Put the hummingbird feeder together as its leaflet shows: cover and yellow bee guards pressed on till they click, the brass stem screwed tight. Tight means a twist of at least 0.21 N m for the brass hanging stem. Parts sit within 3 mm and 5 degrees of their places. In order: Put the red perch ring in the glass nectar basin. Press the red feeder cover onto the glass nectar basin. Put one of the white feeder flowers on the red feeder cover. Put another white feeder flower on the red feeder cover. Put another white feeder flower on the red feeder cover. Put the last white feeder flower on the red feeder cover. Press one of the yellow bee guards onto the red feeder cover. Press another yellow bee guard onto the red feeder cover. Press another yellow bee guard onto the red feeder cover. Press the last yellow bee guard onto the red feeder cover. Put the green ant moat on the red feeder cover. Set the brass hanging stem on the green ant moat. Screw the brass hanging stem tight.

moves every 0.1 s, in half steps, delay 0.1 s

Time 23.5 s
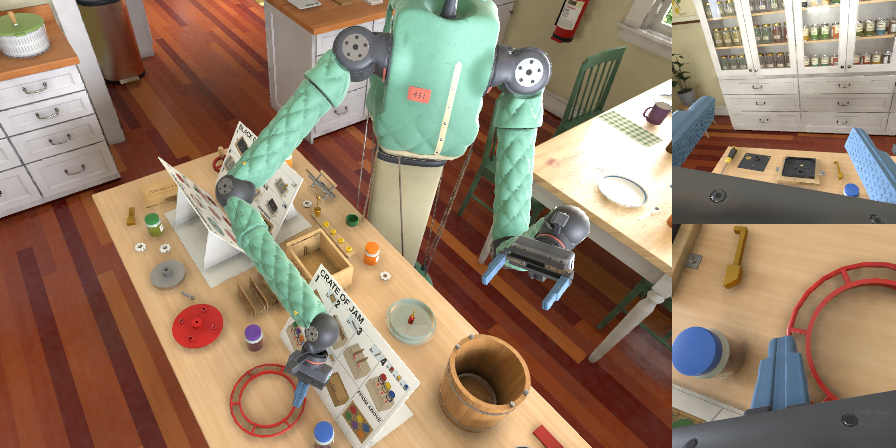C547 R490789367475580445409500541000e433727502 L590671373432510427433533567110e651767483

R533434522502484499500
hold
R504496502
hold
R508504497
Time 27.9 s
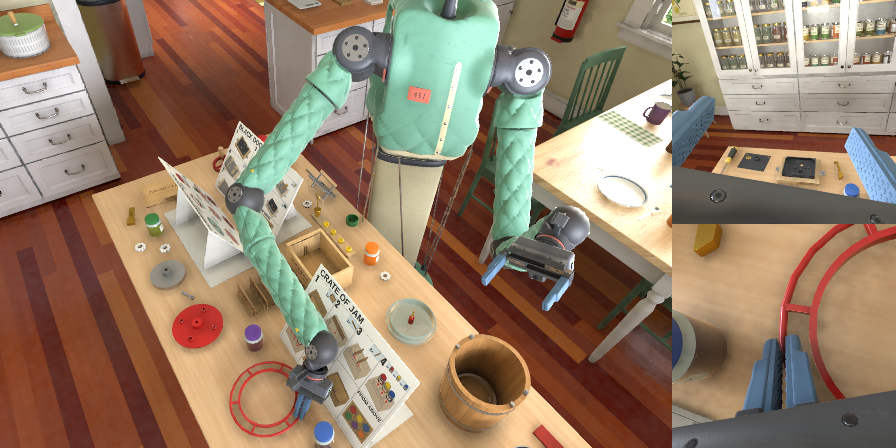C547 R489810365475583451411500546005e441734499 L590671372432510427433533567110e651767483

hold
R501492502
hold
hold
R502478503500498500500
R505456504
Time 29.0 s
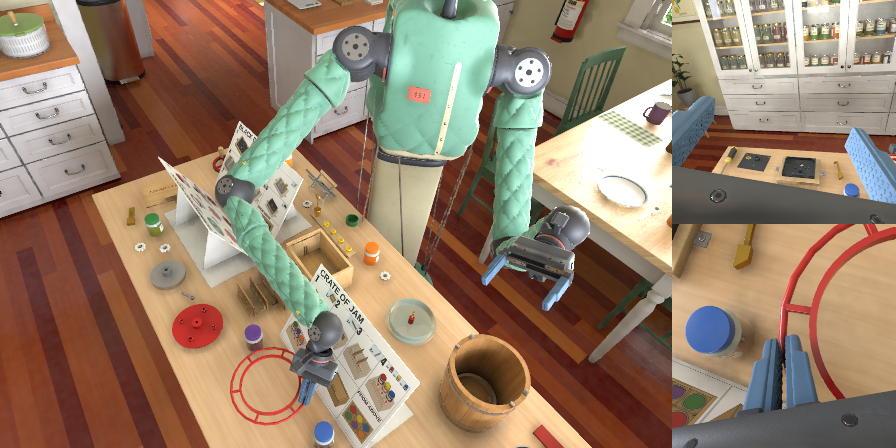C547 R494788368479584450408500538005e433726500 L590671373432510427433533567110e651767483

R550408537503484501500
R554410539503484501500
R558410541502482499500
R560416545502482499500
R564418547503484501500
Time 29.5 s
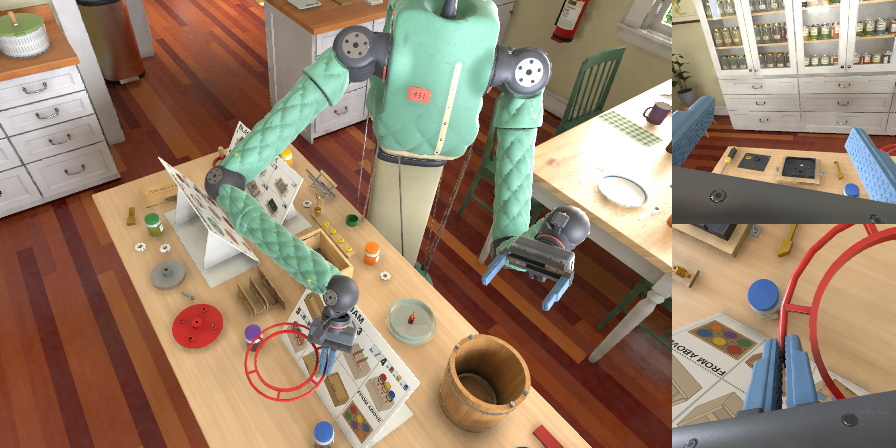C547 R508764378488585448403500524005e428718499 L591671372432510427433533567110e651767483

R566422550501484502500
R569426551500484500500
R570432553500484500500
R575434557500484500500
R577440560500484500500
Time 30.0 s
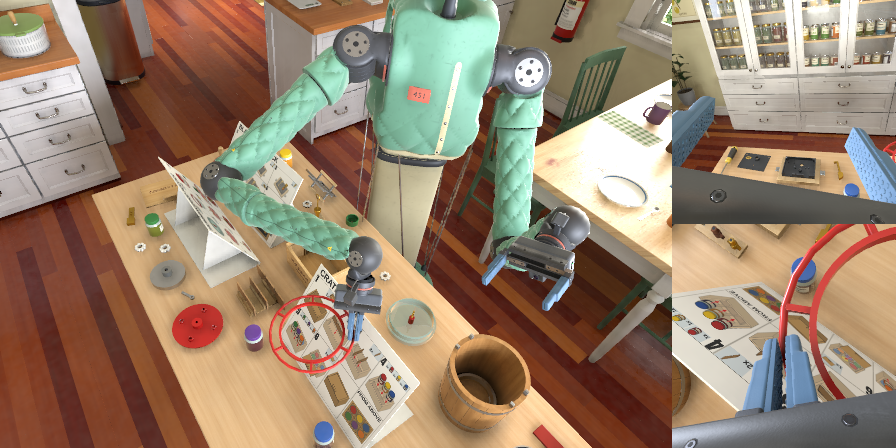C547 R525745392495585447400500509005e428714495 L591671372432510427433533567110e651767483

R581446562500484500500e524504475
R583456566498484501500e530510473
R584464567498484501500
R585472569497484499500
R585482569497486499500
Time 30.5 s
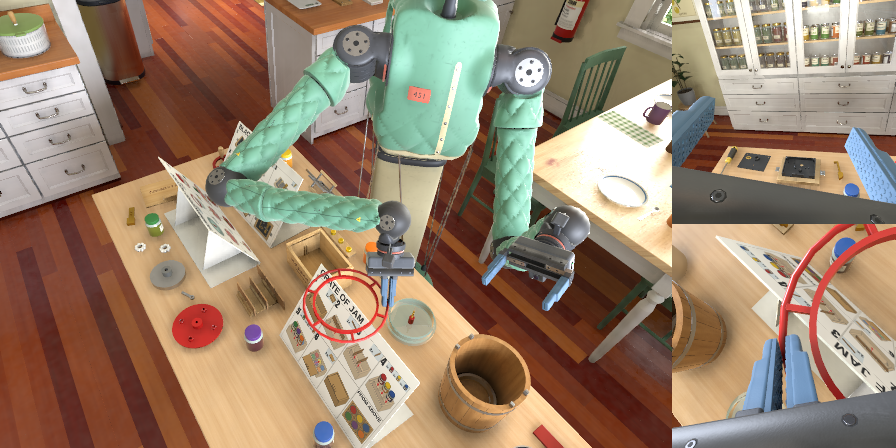C547 R546733409503584446400500494005e434715489 L591671372432510427433533567110e651767483

R586498571498486501500
R587510572498484501500
R583524570497484499500
R577536567499486498500e543544496
R574550567500486500500
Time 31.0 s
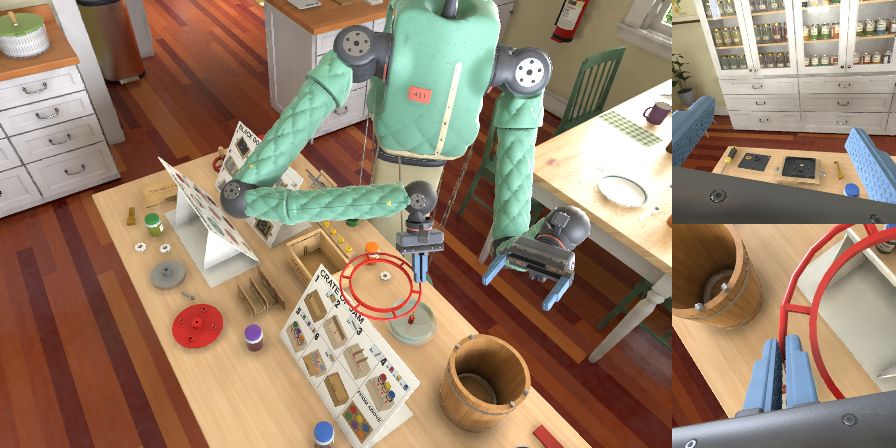C547 R569736427511583445402500480005e446723484 L591671372432510427433533567110e651767483

R568558561498486501500
R564570559497486499500
R555574552499486498500
R548582548500486500500
R544586543500488500500e519542526
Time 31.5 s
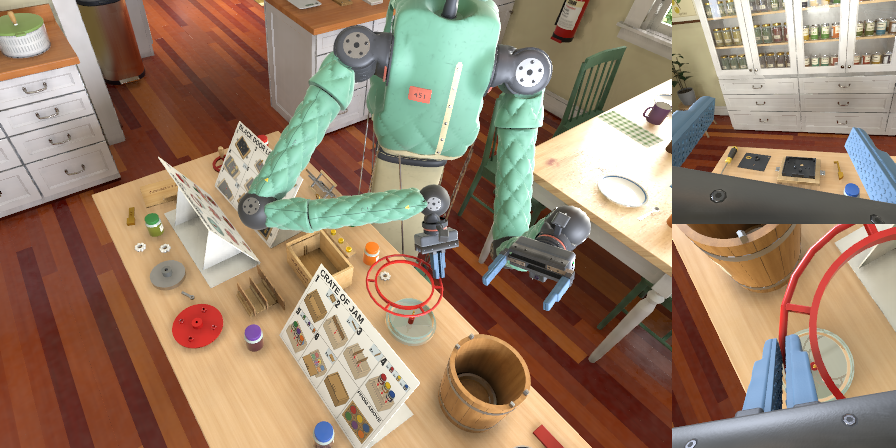C547 R586754442518582446405500468005e455735487 L591671372432510427433533567110e651767483

R539592539502488499500e515542531
R535594537503488501500e514538529
R527592530501490502500
R523586525500492500500
R517578520500492500500
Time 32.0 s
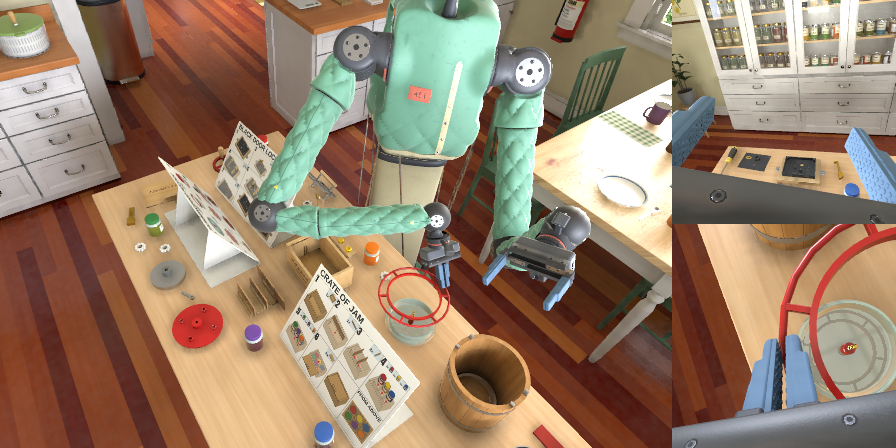C547 R595779450523583449409500459005e459745495 L591671372432510427433533567110e651767483

R511572514501494502500
R507562510501496502500
R504552509500496500500
R502542506
R502536506
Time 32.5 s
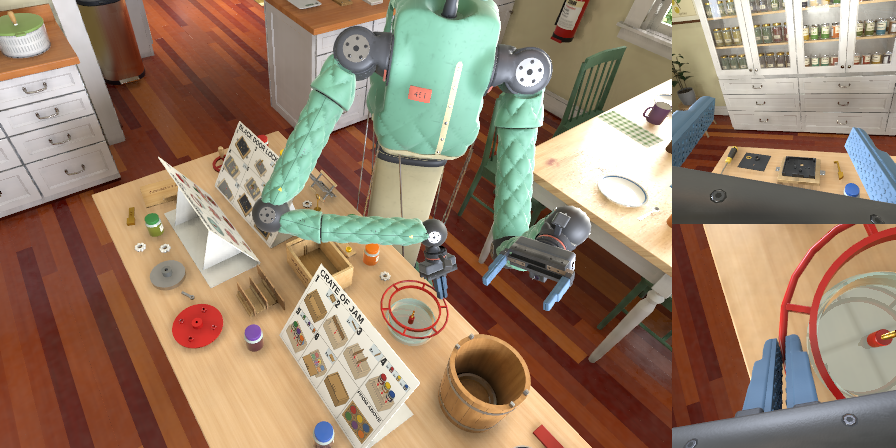C547 R598797453525583451411500454005e460749499 L591671372432510427433533567110e651767483

R500526504
R501516502
R501508502
hold
hold
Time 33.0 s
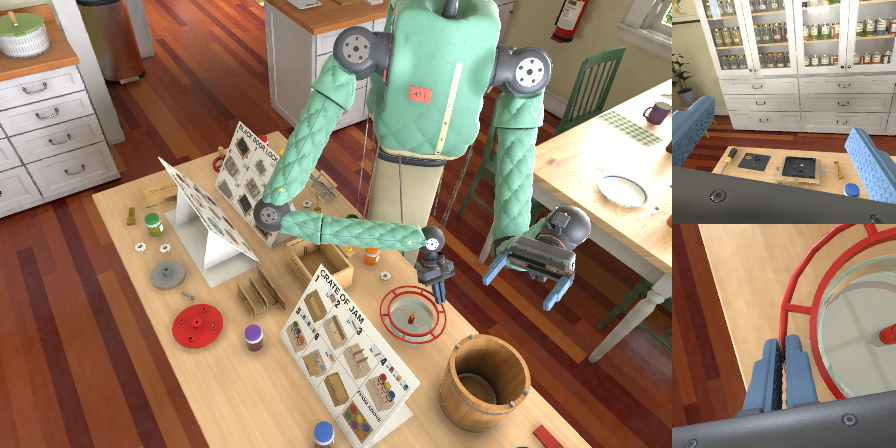C547 R598803454525583451411500454005e461751500 L591671372432510427433533567110e651767483

hold
hold
R498498501
R497498502
hold
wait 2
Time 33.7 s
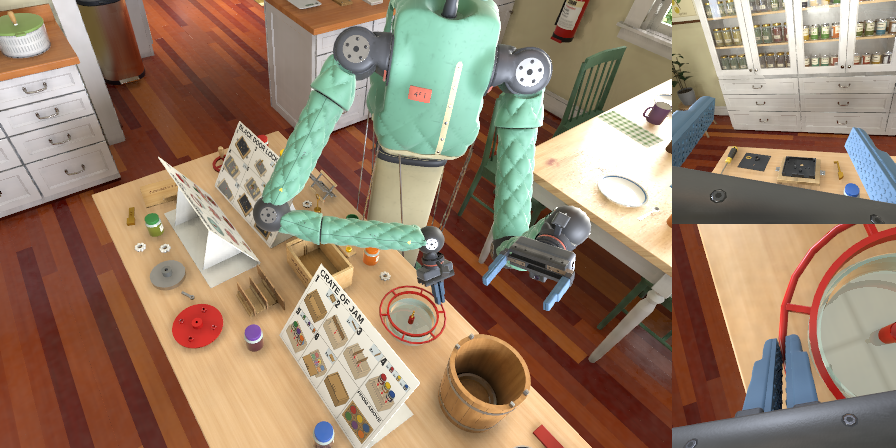C547 R598803454525583451411500454005e461750500 L591671372432510427433533567110e651767483

R500500500
R502504499502500499500
R503506501
R501508502
R501508502
R499508503
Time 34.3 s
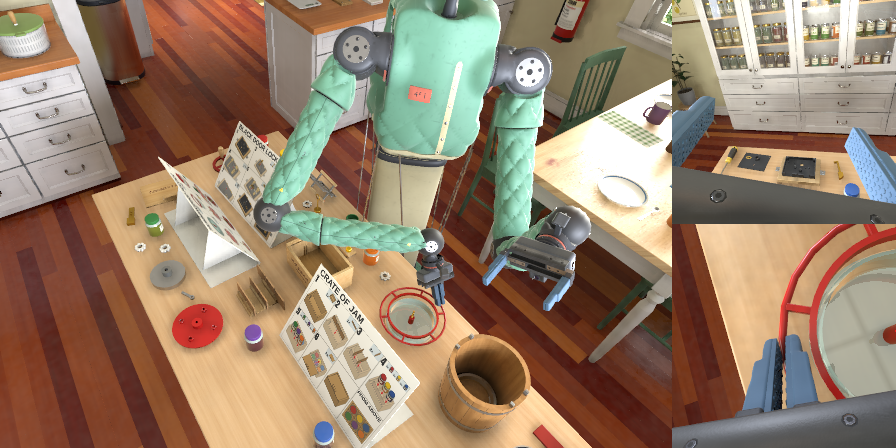C547 R598806453526584451411501454005e461751501 L591671372432510427433533567110e651767483

R499508503e502504503
R498508501e502504503
R500508500e503502501
R498508501e502500499
R499508503e502500499
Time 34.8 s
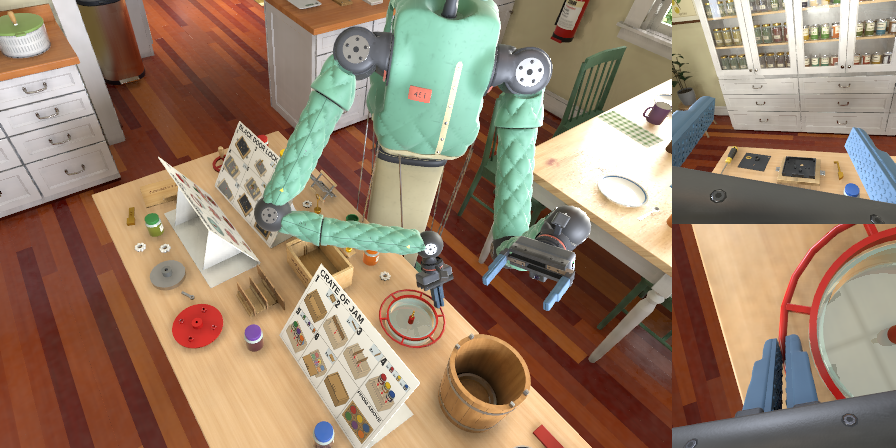C547 R598809453526584451411501454005e461752502 L591671372432510427433533567110e651767483

R499506503e502502499
R501506502e502502499
R501508502e502500499
R499508503e502500499
R499508503e502500499
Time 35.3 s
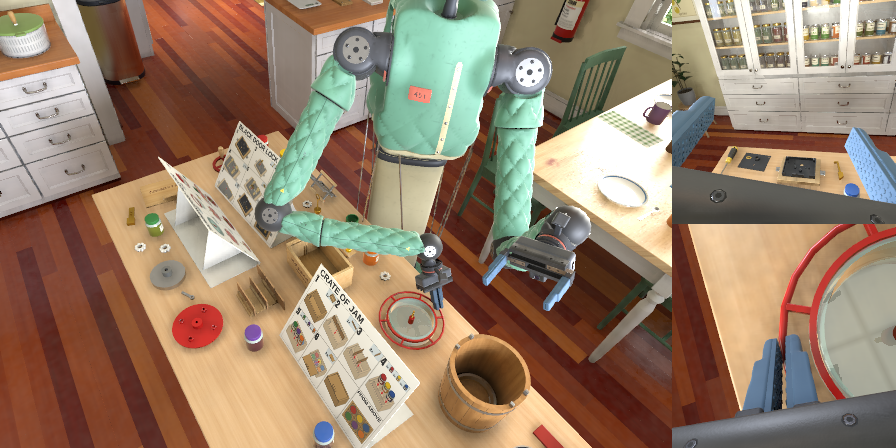C547 R598811453526584451411501454005e461753503 L591671372432510427433533567110e651767483

R499506503e502500499
Re502498499
hold
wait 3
L499498503499500498500
L499498503498500497500
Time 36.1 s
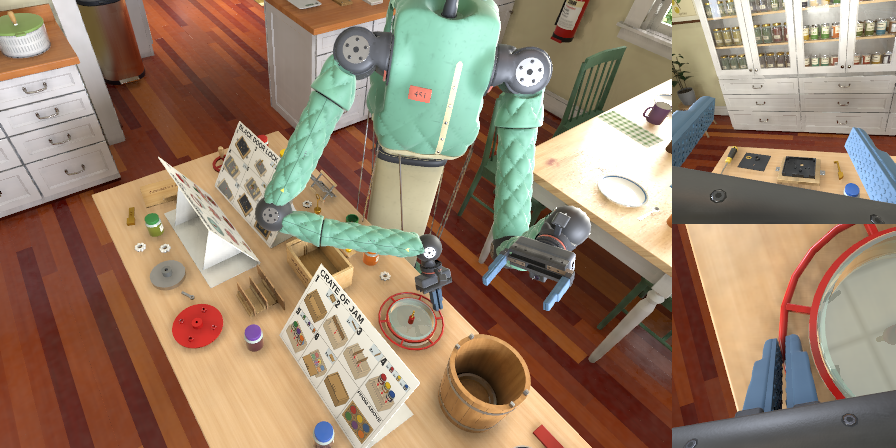C547 R598812453526583451411500454005e462753503 L591671372432510427433533567110e651767483

L497498502496502493500
L496496500493502493500e500496493
L496498500492502491500
L491500501491502487500e500496493
L491500501489502483500e501494490
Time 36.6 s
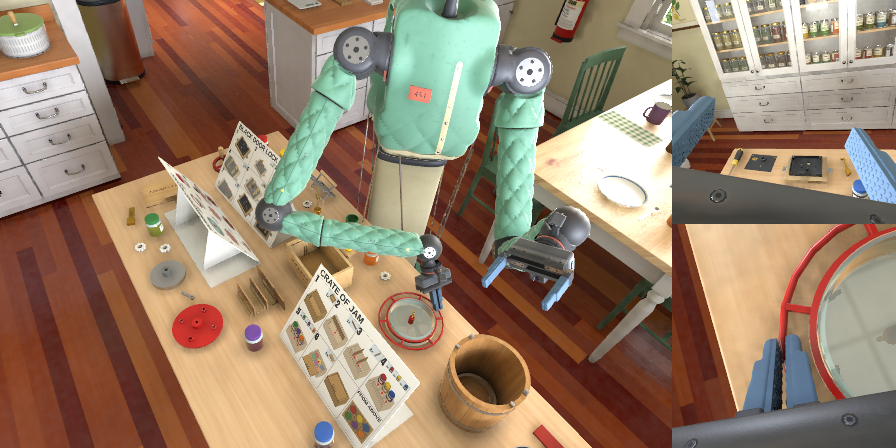C547 R598812453526583451411500454005e462753503 L590672372432511428437541566110e652766482

L490500499486504483500e503494491
L492500498484504479500e510492489
L492500498483504478500e510490489
L490502499482504476500e510490489
L489504498480506473500e511490488
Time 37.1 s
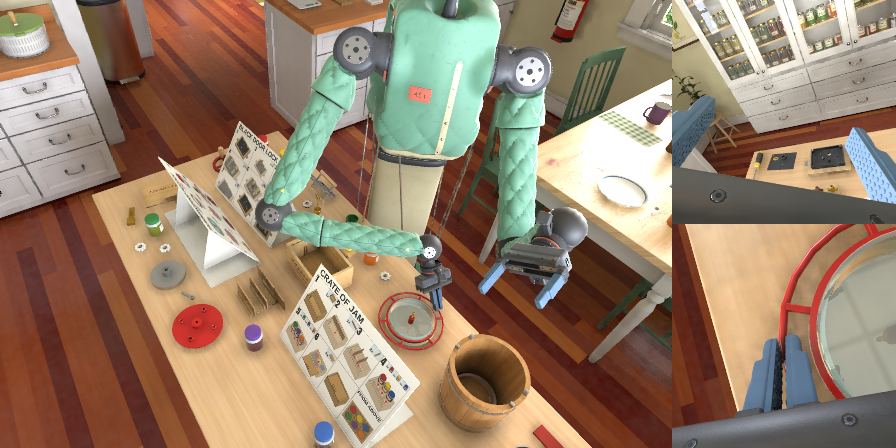C547 R598812453526584451411501454005e462753503 L588673371432514428449561561110e655764481

L488504496478506469500e512488485
L488504496477506467500e514488484
L486506497477508467500e514486484
L486506497476510466500e515486486
L488506496473510462500e516486485
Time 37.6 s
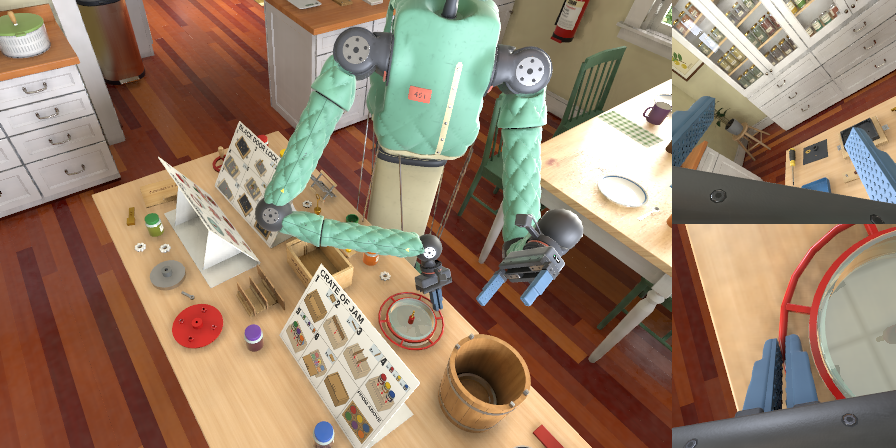C547 R598812453526584451411501454005e462753503 L584675369432519429474584547110e659762477

L488510496472510461500e516486485
L487510494471510459500e518484484
L487510494470512457500e518482484
L487512494469512456500e518482484
L488514493469514456500e518484484
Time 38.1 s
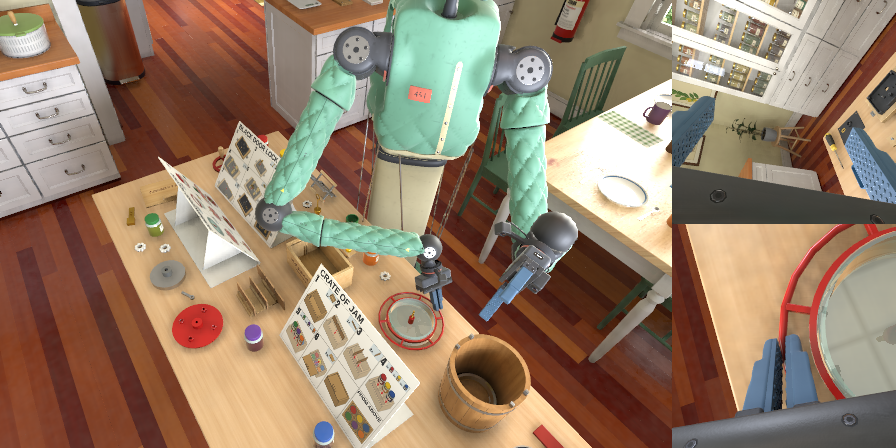C547 R598812453526584451411501454005e462753503 L581678367433525430513597523110e664758474

L490514492468516454500e520482483
L490514492467516452500e521480481
L490516492467516452500e520480483
L493518493467518450500e521480484
L495518492466518448500e521478484
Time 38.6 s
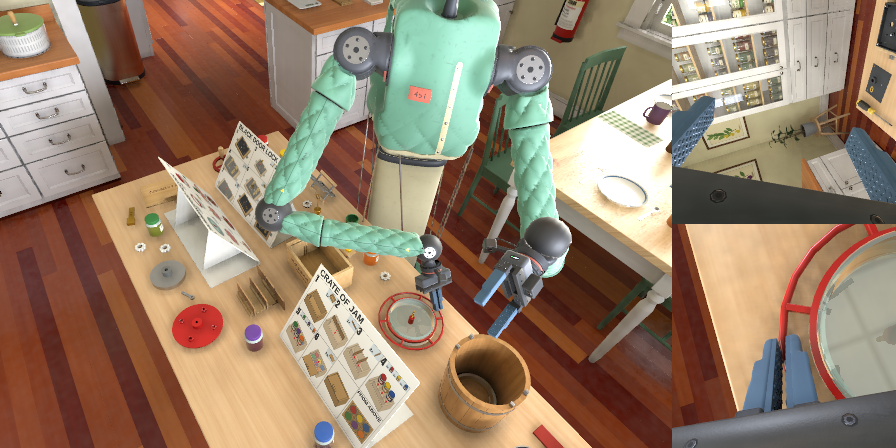C547 R598812453526584451411501454005e462753503 L578683364436533431554583489110e671753470

L495518492465520446500e522478483
L496520491466522448500e522480483
L498522489466522448500e521480484
L501522490465522446500e521478484
L502522489467524445500e522476486
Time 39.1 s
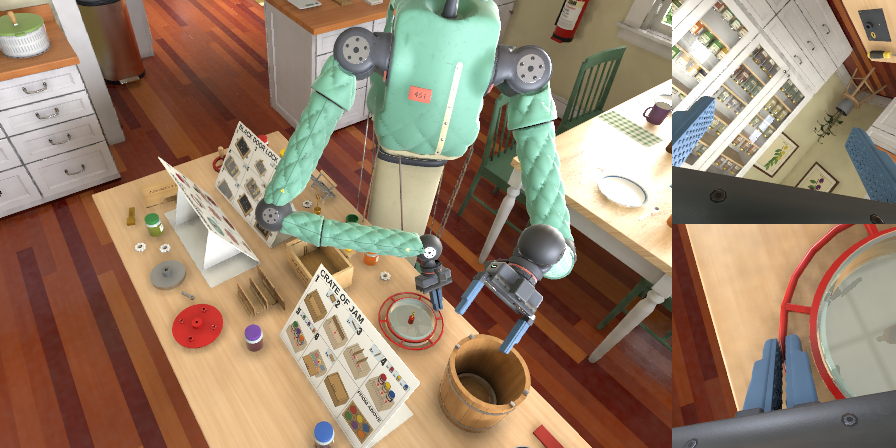C547 R598812453526584451411501454005e462753503 L578690360441541431580539455110e678748467

L502524489470524446500e519476485
L505524490470526446500e522476486
L506524491470526446500e522478486
L510524489469526444500e520478487
L511526488470528443500e520478487
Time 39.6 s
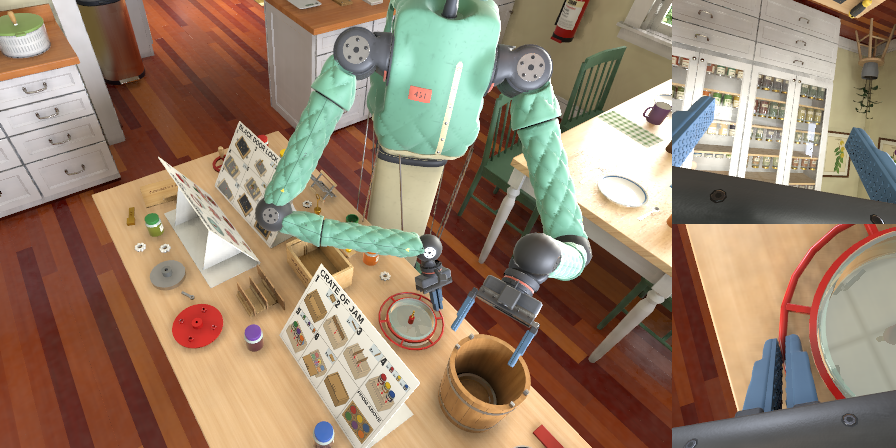C547 R598812453526584451411501454005e462753503 L579697357447549430572481433110e685742464

L511524488473528446500e518476488
L516524487474528448500e520476490
L517526489474528445500e520478490
L518526488477528446500e518478488
L518524488478530448500e517478489
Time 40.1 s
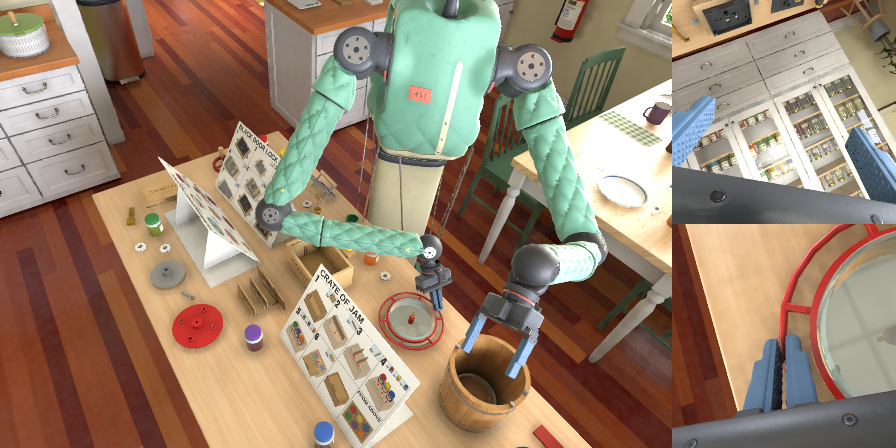C547 R598812453526584451411500454005e462753503 L584705353456556430531436430110e692736462

L520524490478530448500e516478492
L522524490479528449500e516478492
L524522489481528448500e515478490
L524520489483528451500e513480491
L524522489483528451500e513480491
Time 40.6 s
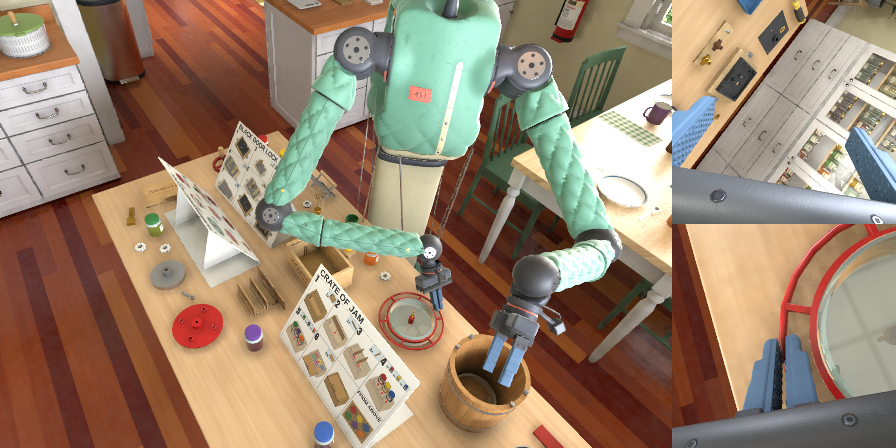C547 R598812453526584451411501454005e462753503 L590712349465561429476421443110e698730461

L524522489487528454500e512482492
L527520490488526455500e512482492
L526516493487526458500e513482494
L526518493489526457500e511484495
L528516492490524459500e508484495
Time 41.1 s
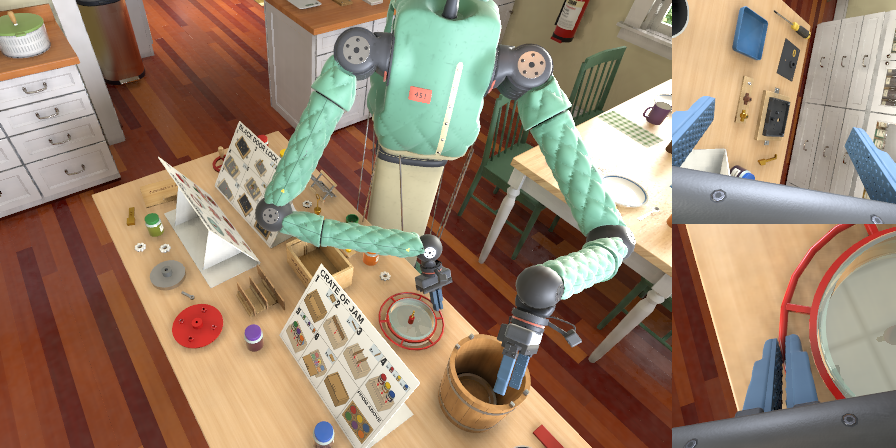C547 R598812453526584451411501454005e461753503 L598719345473565429433434465110e704725460

L526514493492522462500e508484495
L525514494493522464500e508486495
L523514495493522467500e506488494
L523512495494520468500e505490497
L523510495495518470500e504488495
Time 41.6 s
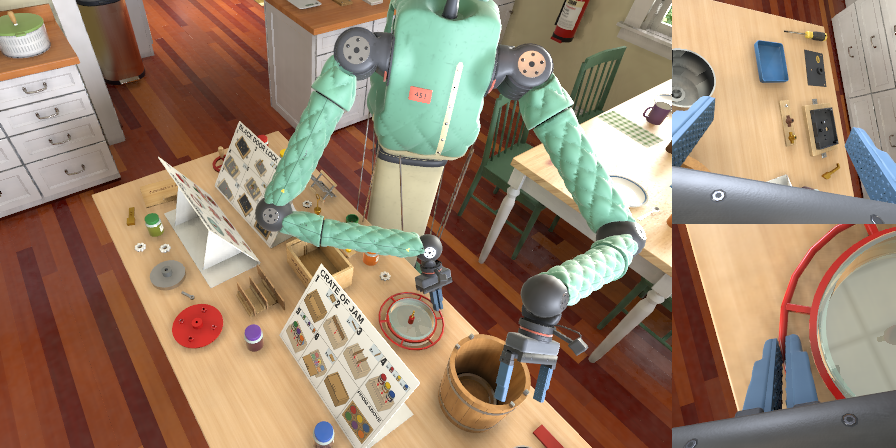C547 R598812453526584451411501454005e461753503 L605724342481567429409460486110e708721460

L521510496496518472500e503488493
L521508496497516473500e501490494
L519506497498514478500e500492496
L518506498498514478500e500492496
L513506499497512481500e498494494
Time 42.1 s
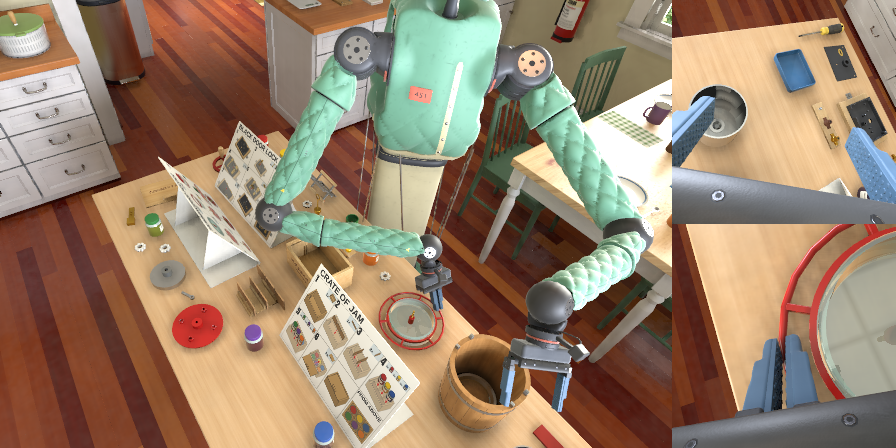C547 R598812453526584451411501454005e461753503 L611727341487569429401484502110e712717460

L512502500499510484500e497496495
L510502501499510487500e497496495
L509502499500508488500e497496495
L507502500499506491500e494500494
L506498501498504494500
